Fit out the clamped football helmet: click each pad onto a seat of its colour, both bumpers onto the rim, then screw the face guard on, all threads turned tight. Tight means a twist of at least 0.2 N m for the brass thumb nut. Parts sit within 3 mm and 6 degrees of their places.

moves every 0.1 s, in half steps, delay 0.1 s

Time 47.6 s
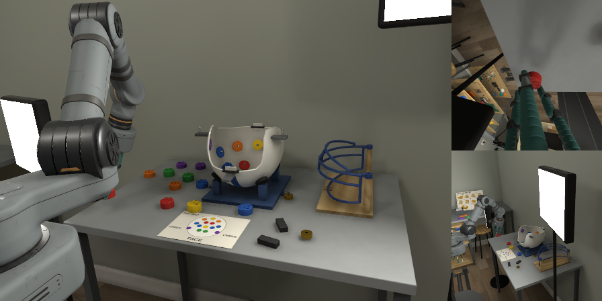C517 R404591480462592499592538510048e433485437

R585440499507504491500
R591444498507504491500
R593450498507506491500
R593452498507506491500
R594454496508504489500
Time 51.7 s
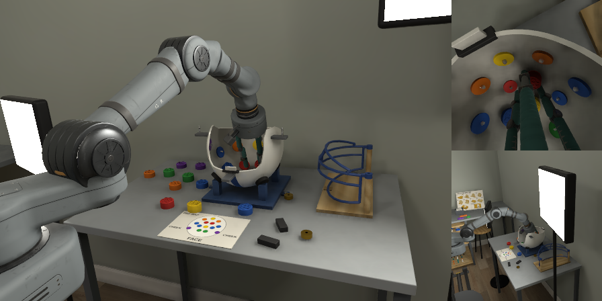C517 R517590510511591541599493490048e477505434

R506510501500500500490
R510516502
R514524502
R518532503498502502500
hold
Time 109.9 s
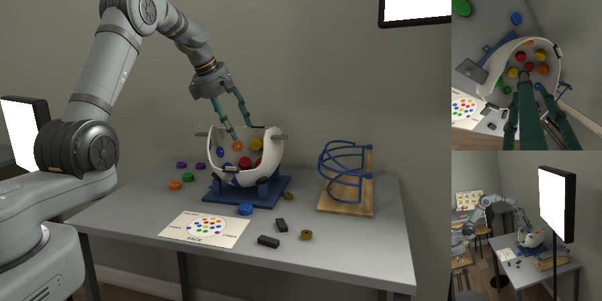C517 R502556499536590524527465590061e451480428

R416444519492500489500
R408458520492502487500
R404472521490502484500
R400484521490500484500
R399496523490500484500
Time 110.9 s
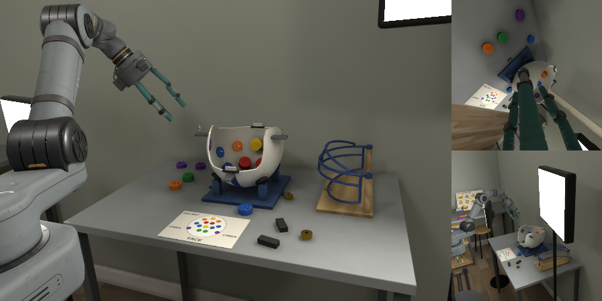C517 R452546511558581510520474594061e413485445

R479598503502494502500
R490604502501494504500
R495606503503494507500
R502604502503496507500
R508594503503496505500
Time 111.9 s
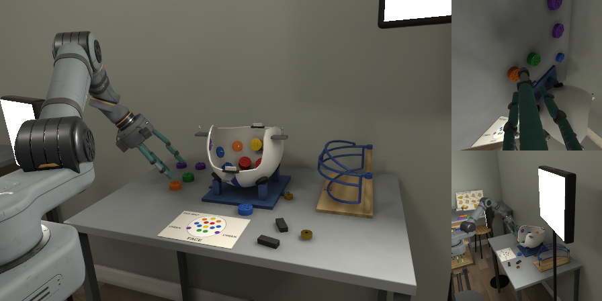C517 R448591513555582516514472595061e414497454

hold
hold
R500500500
hold
R502508500
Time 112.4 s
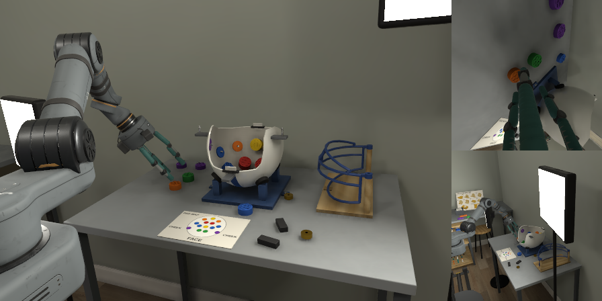C517 R449593513555582517514472595061e414498454

R506524501
R510534504
R510534504
R510528504
R508522501
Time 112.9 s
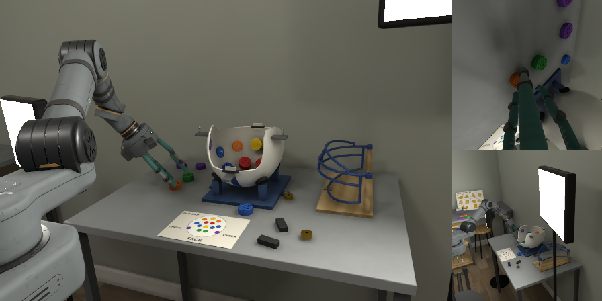C517 R451600514555582516514472595061e415502456

R504514501
R502508500
R500504502502500500481
hold
R502502500
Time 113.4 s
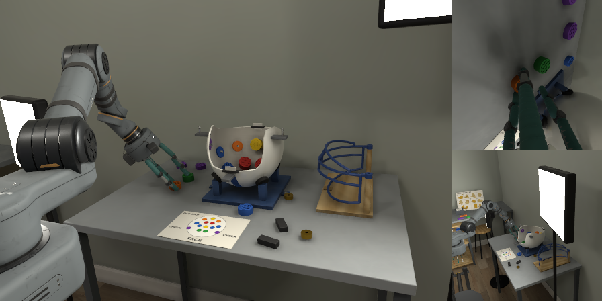C517 R451603514555582517514471595057e416504457

hold
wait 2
R500500500500500500494
hold
hold
R496484497
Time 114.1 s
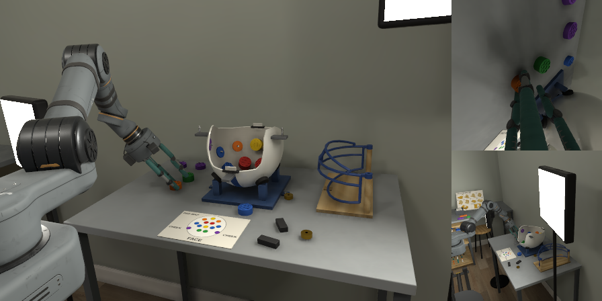C517 R452603514555582517514471595048e416504457

R496466497502502502500
R500446498509508505500
R510432500515514506500
R524420502519518509500e530454460
R536414504521520511500
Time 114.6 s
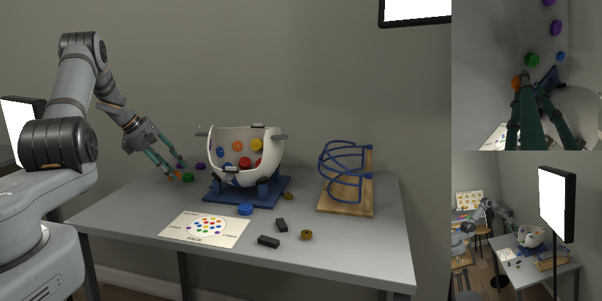C517 R452592514553582520520465592048e417496452

R546414505520520513500
R552414506520518513500
R553418508520518515500
R557420509522518518500
R563426510522518518500
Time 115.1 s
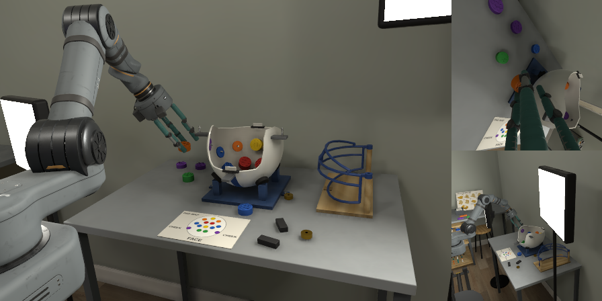C517 R464568515547584527541452578048e428484441

R567430510522516518500
R568438508521516519500
R570446507521516521500
R572458505523516524500
R573474501523514524500
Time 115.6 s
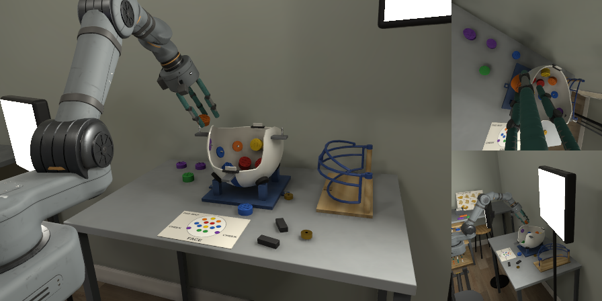C517 R482550518536585538561448559048e442481433

R569492497521514523500
R566510494521514523500
R556534492523512524500
R548552491522512526500
R540568490520512525500
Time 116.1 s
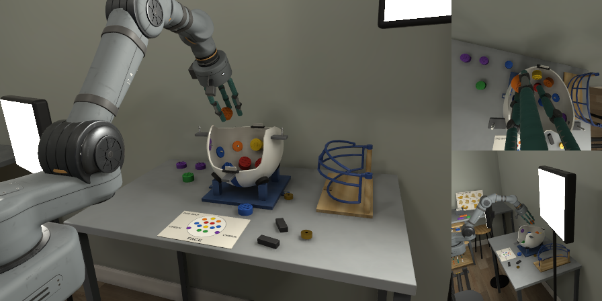C517 R500550516523583551580454539048e458482426

R530578492520510525500
R521582495522510526500
R517582497520510525500
R512570500519510521500
R505554505518508517500
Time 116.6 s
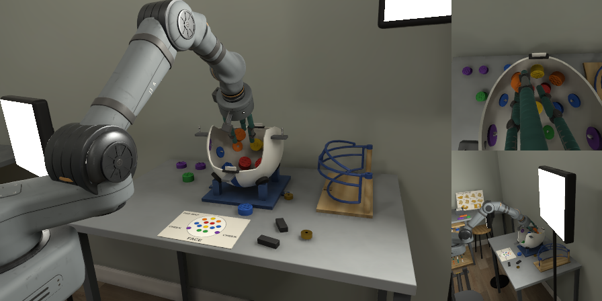C517 R509570515511575565593468521048e473490421

R497536506512504514500
R493520507509502509500
hold
R496504501502500502500
hold
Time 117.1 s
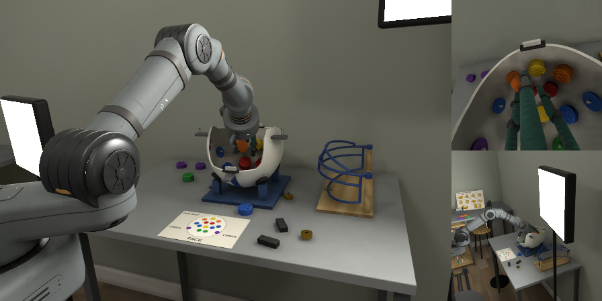C517 R509579516507569572596477513048e479500418

R500500500
hold
R495502507
R492502513
R492504513
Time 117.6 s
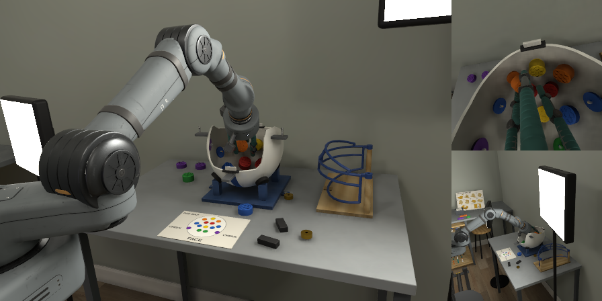C517 R509579517506569572597477513048e479500418

R495504509
R497502508
R499502508
R497502508
R497502508
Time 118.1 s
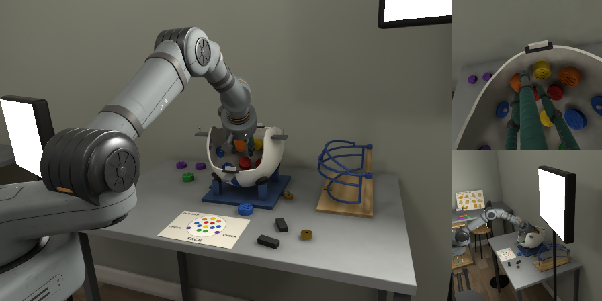C517 R508580519506569572597477513048e478501420

hold
hold
hold
hold
R490504511500500500490
R483506518500498500500
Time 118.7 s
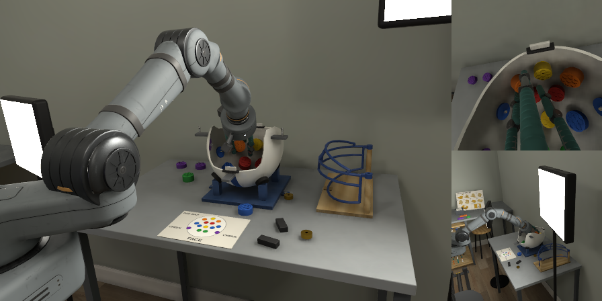C517 R507580520507569572597477513048e478502421

R476510527500496502500
R470512534500494502500
R470512536
R473512532
R482508522500498500500
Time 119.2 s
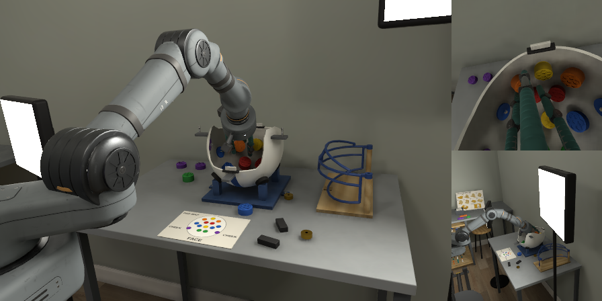C517 R507580520506569572597477513047e478502422

R493504509500500500504
R497502504
R500500500500500500500
R500500500
hold
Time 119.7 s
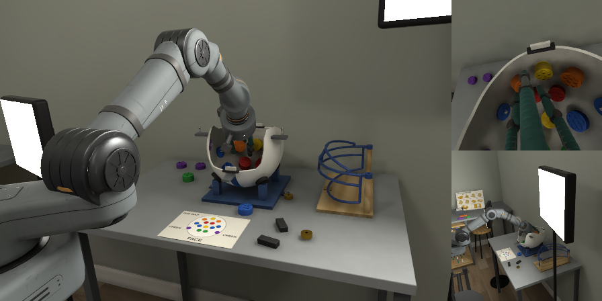C517 R507580520507569572597477513048e478502421

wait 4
R502500498
hold
hold
R502500498500500500510
R502498498500500500509
R501494492
R500490486
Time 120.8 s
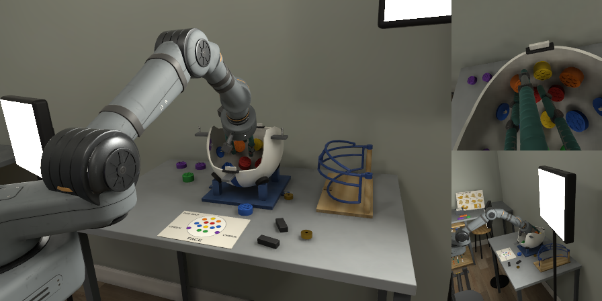C517 R508580520507569572597477513055e478502421

R501482478
R503474470498502500500
R504452464494508501500
R499436465492512501500
R493436477492510501500
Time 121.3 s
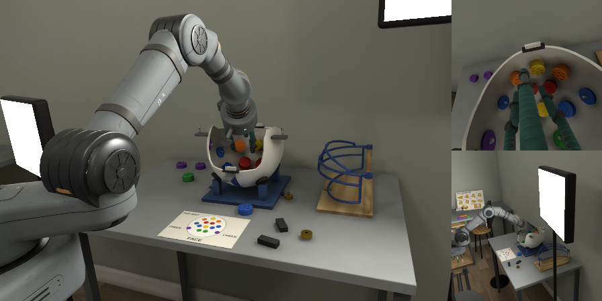C517 R508573513509570571597478510057e476494415

R490446488492510499504
R489452494492510499500
R486452496492510499500
R480454497492510497500
R474456500493510495500
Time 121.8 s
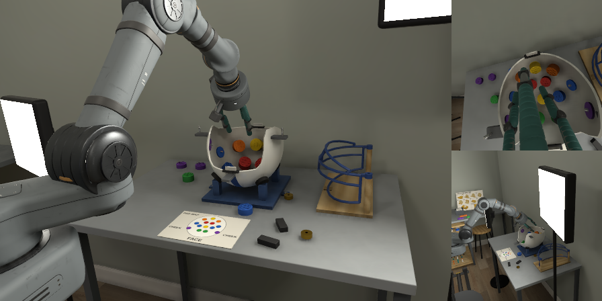C517 R506557509515574565597478503061e467480414

R469460503495510495500
R465460505495512495500
R444458510491516493500
R419456516489520490500
R404462521490522488500
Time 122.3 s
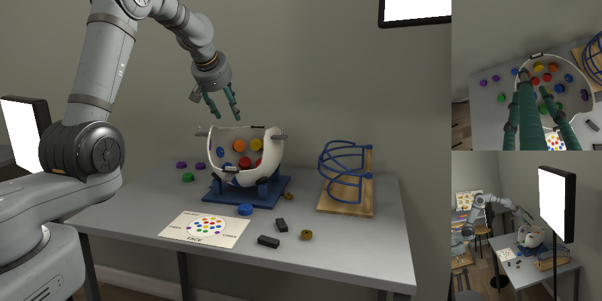C517 R498547510524577560596474495061e451474417

R404472521492524487500
R403484523492524485500
R401490527493522483500
R400500529495524483500
R404512532497524483500
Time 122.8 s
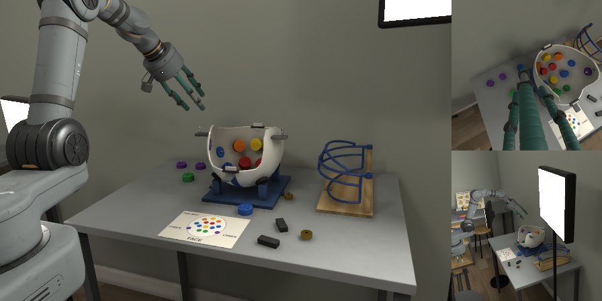C517 R470539517545577545589461478061e423473426

R408530532498526484500
R418548530502526488500
R452574521507522495500
R490594513512520504500
R513604508513516508500
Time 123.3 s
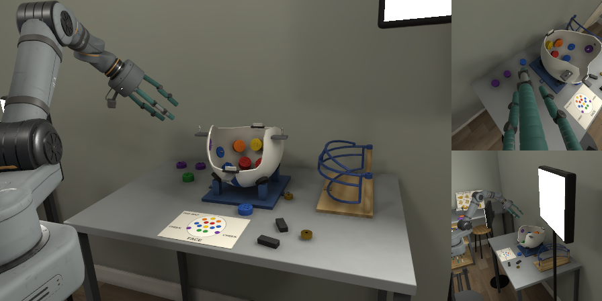C517 R448550524563571533577452458061e404483443

R515606508513512508500
R515606508511510506500
R517602511509510505500
R521594511507508505500
R523580510505506505500
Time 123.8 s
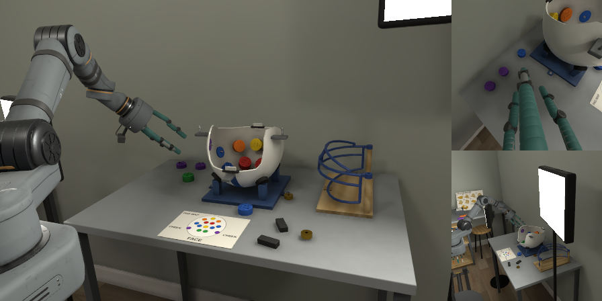C517 R453578527563571531572461443061e405495454

R519560507506504503500
R513540506504502503500
R505520505
hold
hold
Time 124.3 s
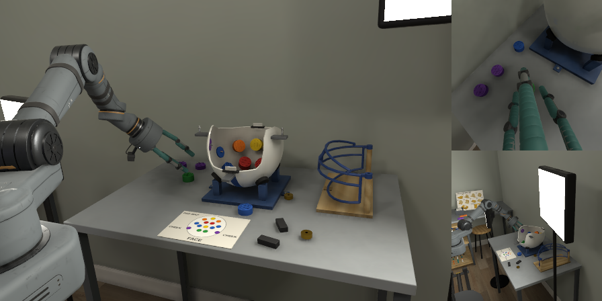C517 R457593529563571531571464439061e408504459

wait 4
R498500500
hold
hold
hold
R505514505
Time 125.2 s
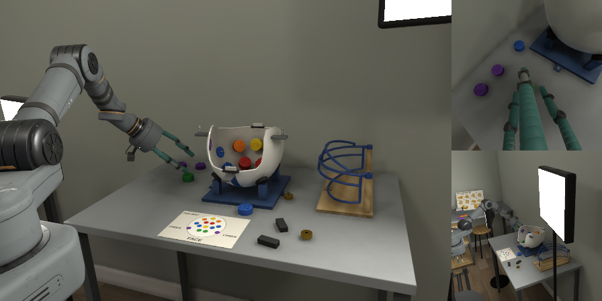C517 R457593529563571532571464439061e408504459

R511530508
R513536508
R511532508
R509524505
R506516503
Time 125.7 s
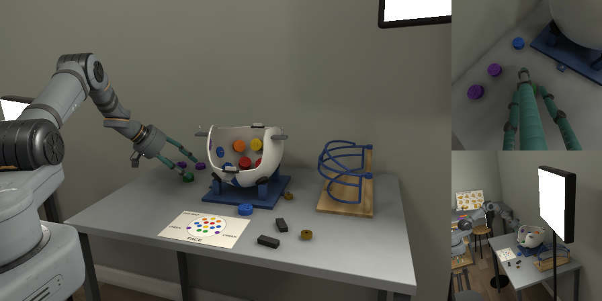C517 R459600530563571531571464439061e410509462

R504510501
R502504500500500500482
R502502500
R502502500
hold
